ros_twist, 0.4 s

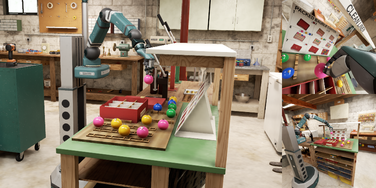R 558 -462 1100, 3 -2 -100, 72 -70 4, 1, tips 15 35 124, 16 58 125, 6 44 66. Base. Camera 800 -2043 1308, -17 96 -20, 98 18 3

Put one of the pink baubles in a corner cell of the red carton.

twist: {linear: {x: -0.096, y: 0.126, z: -0.023}, angular: {x: 0.00, y: 0.00, z: 0.04}}
gripper: {position: 0.000}
thumb: {thumb_x: 0.000, thumb_y: 0.000, thumb_z: 0.000}
index: {index_x: 0.000, index_y: 0.000, index_z: 0.000}
middle: {middle_x: 0.000, middle_y: 0.000, middle_z: 0.000}
cmd_vel: {linear: {x: 0.000, y: 0.000}, angular: {z: 0.000}}
